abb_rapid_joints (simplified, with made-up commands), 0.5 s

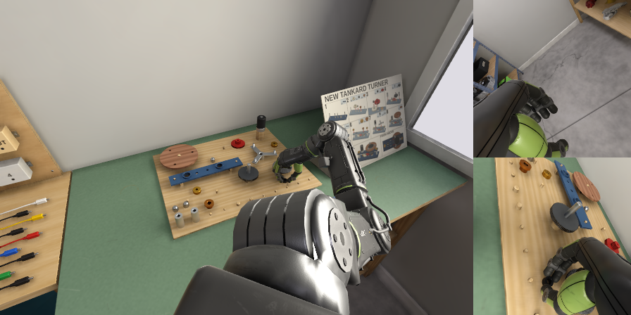R joints -35 35 82 76 76 -92 -73, 80 -671 21, 0 0 -100, 99 10 0, 10, tips 16 37 122, 23 63 124, 6 61 124, -10 40 64, -21 39 57. L joints -47 59 93 132 68 -109 41, 221 532 285, 1 1 -100, -71 -71 -1, 41, tips 15 -19 124, 21 -75 125, 4 -75 125, -13 -75 121, -28 -76 109. Torso joints 465. Base. Head -70 40. Camera 47 -80 594, 26 -72 -64, -94 -34 0
T_ROB_R: MoveAbsJ [-35.2,35.0,82.2,76.1,76.4,-92.1,-72.5], v10, fine, tool0;
T_ROB_R: g_MoveTo 10.3;
T_ROB_R: Set_thumb [16.2,36.7,121.9];
T_ROB_R: Set_index [23.0,62.8,124.1];
T_ROB_R: Set_middle [6.4,61.4,123.7];
T_ROB_R: Set_ring [-9.6,40.4,63.5];
T_ROB_R: Set_little [-20.9,38.8,57.2];
T_ROB_L: MoveAbsJ [-47.4,58.5,92.6,131.6,67.8,-108.9,41.0], v10, fine, tool0;
T_ROB_L: g_MoveTo 40.5;
T_ROB_L: Set_thumb [15.2,-19.1,124.1];
T_ROB_L: Set_index [20.8,-74.6,125.2];
T_ROB_L: Set_middle [3.9,-74.7,124.7];
T_ROB_L: Set_ring [-12.7,-74.8,121.4];
T_ROB_L: Set_little [-28.0,-76.5,109.0];
Set_torso [465.4];
Set_base [0.0,0.0,0.0];
Set_head [-69.9,40.0];

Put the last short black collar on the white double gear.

T_ROB_R: MoveAbsJ [-35.3,35.0,82.2,76.2,76.4,-92.1,-72.4], v10, fine, tool0;
T_ROB_R: g_MoveTo 28.1;
T_ROB_R: Set_thumb [14.3,23.6,124.5];
T_ROB_R: Set_index [23.0,66.5,125.6];
T_ROB_R: Set_middle [6.4,66.5,124.9];
T_ROB_R: Set_ring [-9.7,40.5,65.8];
T_ROB_R: Set_little [-21.4,38.9,59.6];
T_ROB_L: MoveAbsJ [-47.4,58.6,92.6,131.6,67.8,-108.9,41.0], v10, fine, tool0;
T_ROB_L: g_MoveTo 40.4;
T_ROB_L: Set_thumb [15.2,-19.2,124.1];
T_ROB_L: Set_index [21.1,-74.8,125.0];
T_ROB_L: Set_ring [-12.5,-74.6,121.1];
T_ROB_L: Set_little [-27.9,-76.5,109.0];
Set_base [-0.1,-0.1,0.0];
